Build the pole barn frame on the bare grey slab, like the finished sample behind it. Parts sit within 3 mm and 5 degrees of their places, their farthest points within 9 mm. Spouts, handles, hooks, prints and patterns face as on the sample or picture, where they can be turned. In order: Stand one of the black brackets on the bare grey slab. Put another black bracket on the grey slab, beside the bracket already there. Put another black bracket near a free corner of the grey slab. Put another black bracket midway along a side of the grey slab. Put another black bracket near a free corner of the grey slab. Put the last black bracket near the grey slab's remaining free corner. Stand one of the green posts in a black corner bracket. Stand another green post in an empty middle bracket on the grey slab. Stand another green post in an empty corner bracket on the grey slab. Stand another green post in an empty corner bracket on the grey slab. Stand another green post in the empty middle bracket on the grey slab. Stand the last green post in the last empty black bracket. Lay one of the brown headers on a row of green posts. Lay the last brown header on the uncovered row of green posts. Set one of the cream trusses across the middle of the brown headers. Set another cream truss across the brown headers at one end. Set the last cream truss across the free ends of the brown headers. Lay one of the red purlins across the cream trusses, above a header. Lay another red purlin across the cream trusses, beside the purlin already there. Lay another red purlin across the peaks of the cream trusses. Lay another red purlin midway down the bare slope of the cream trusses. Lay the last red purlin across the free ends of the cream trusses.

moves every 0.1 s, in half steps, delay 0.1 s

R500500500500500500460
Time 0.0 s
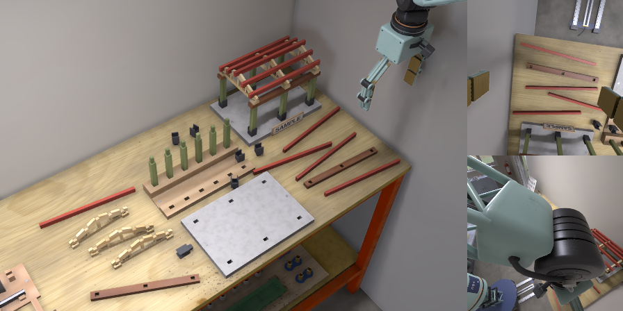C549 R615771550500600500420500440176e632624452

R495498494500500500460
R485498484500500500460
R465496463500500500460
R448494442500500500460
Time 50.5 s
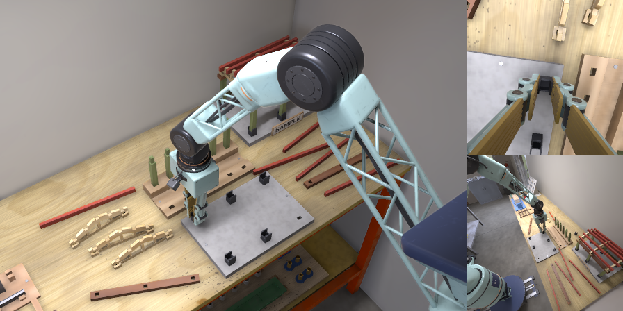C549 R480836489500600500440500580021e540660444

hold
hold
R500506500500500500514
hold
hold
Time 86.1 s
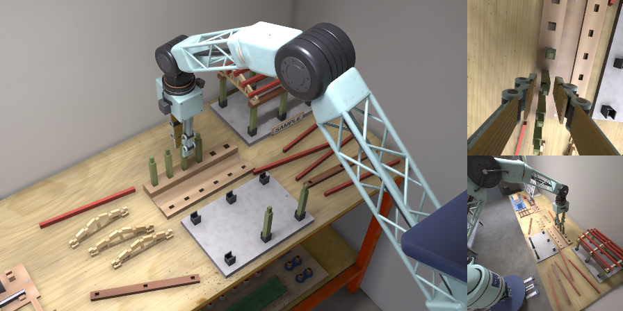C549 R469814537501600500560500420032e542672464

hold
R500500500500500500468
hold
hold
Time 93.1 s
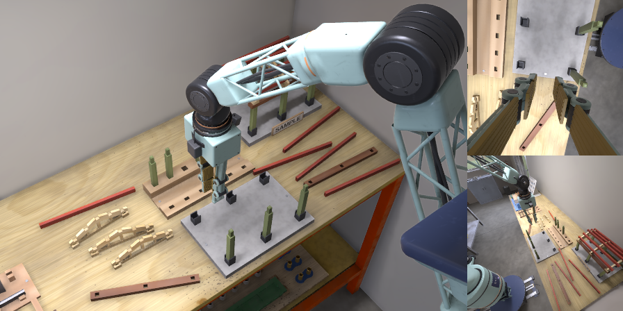C549 R489786479501600499560499420032e567635423

R438504596
R440504597
R438504599
R437506597
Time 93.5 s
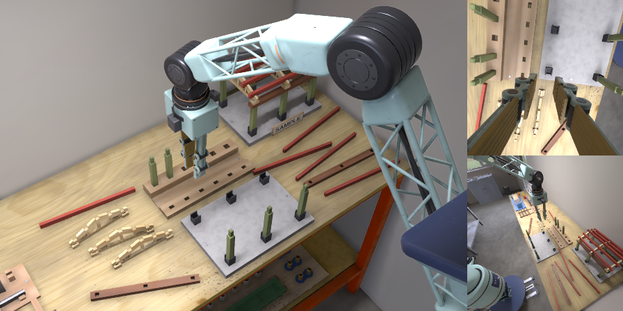C549 R477786499501600499560498420032e557645436

R437508597
R438514596
R441522595
R449536581
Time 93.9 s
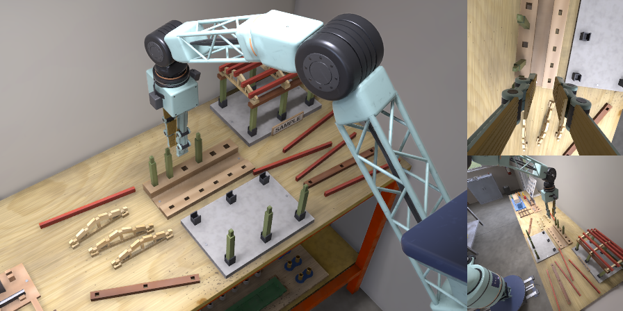C549 R464788519501600499560498420032e546659449

R463548562
R475548538
R489540519
R495524506
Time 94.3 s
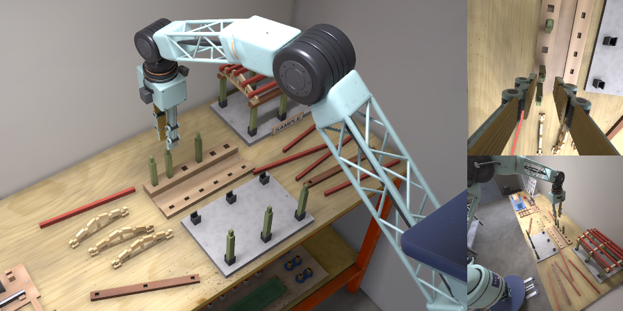C549 R458797528501600499560499420032e540668457

hold
hold
hold
R498512499
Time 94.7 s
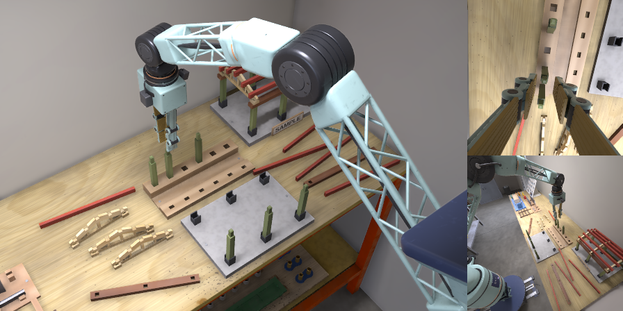C549 R458798528500600500560500420032e540668456

R497526500
R497544500
R497552500
R497552500
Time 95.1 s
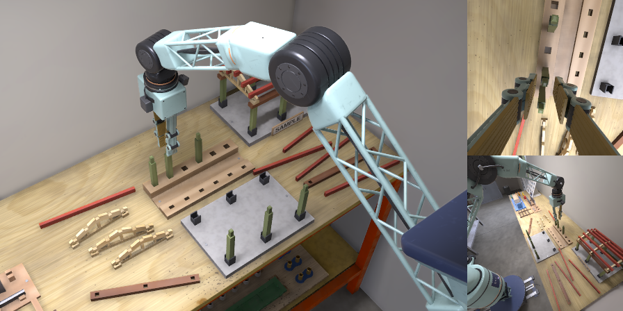C549 R457806528500600500560500420032e538671458

R500546500
R503532500
R500520500
R500506500
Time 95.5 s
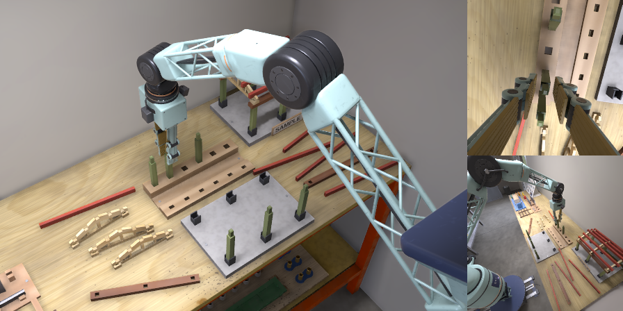C549 R458813528500600500560500420032e536674460

hold
hold
R500500500500500500468
hold
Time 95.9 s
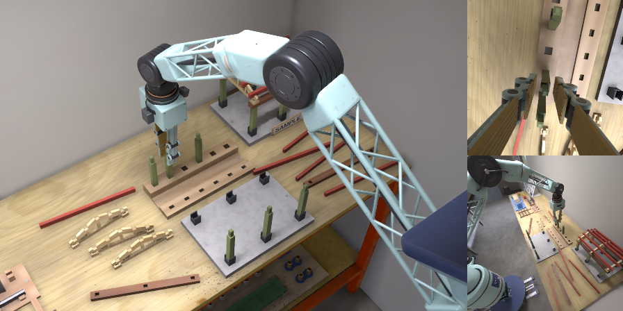C549 R458814528500600500560500420032e536674460

hold
hold
hold
hold
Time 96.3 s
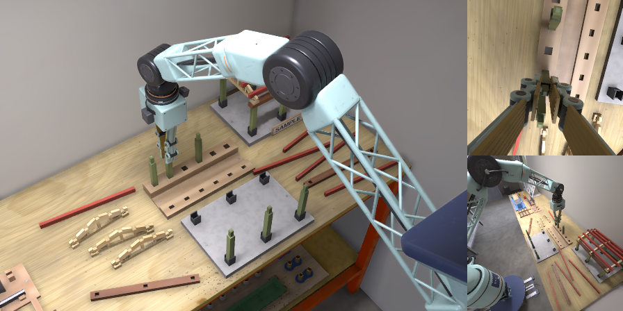C549 R458814528500600500560500420014e536674460

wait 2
R500484500
R500468500
R500450500
R504442495
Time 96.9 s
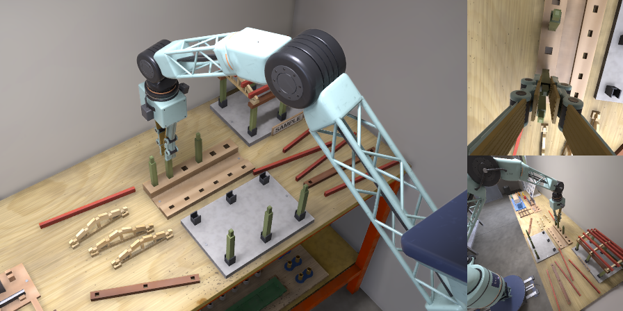C549 R457808528500600501560501420014e538671458

R512434477
R526432454
R538444431
R548460416
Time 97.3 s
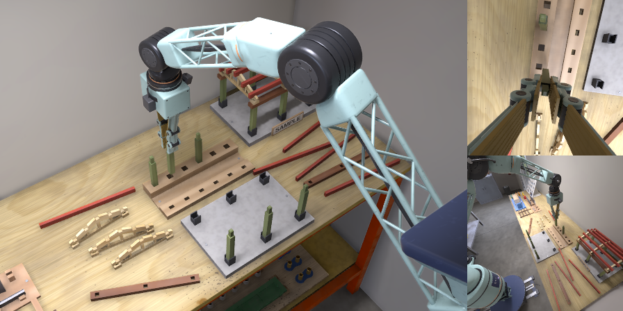C549 R462795520499600501560502420014e545660450

R554476406
R555486404
R554500406
R550512410
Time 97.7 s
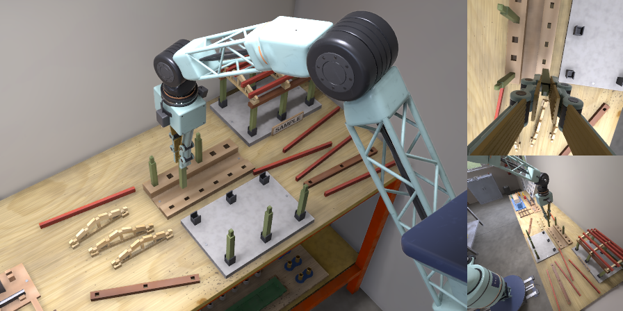C549 R473792500499600502560503420014e554646436

R542530429
R529542450
R513540475
R505528489
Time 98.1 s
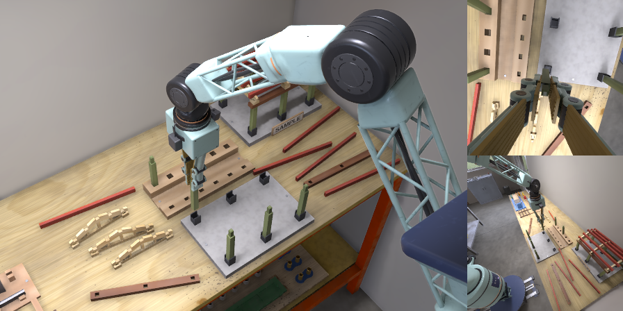C549 R480799489500600501560501420014e556643432

R501514498
hold
hold
R497504500
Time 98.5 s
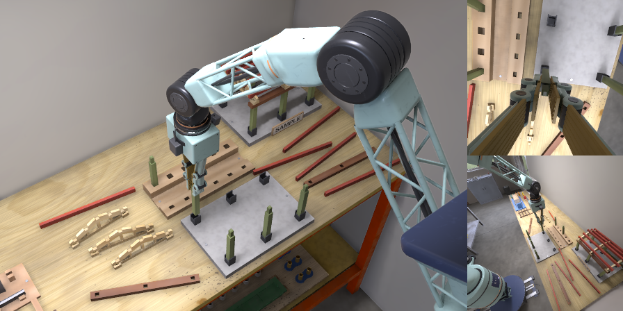C549 R480800488500600500560500420014e555644433

R497508500
R497510500
R500510500
R500510500
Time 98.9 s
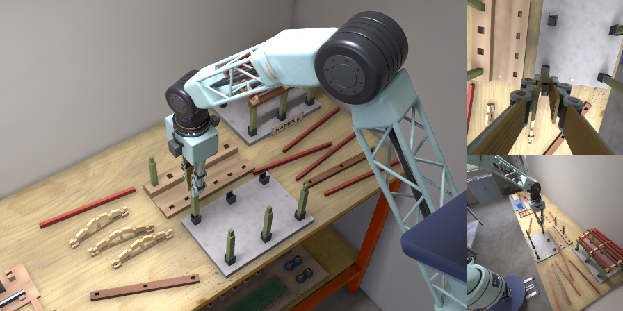C549 R479802489500600500560500420014e554645433

R500510500
R500512500
R500516500
R500520500
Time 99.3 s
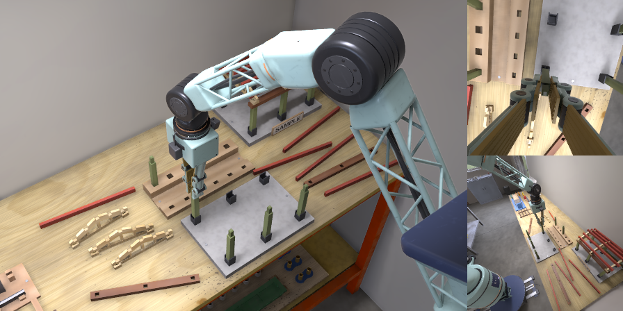C549 R479805488500600500560500420014e553646434

R500520500
R500520500
R500520500
R500516500
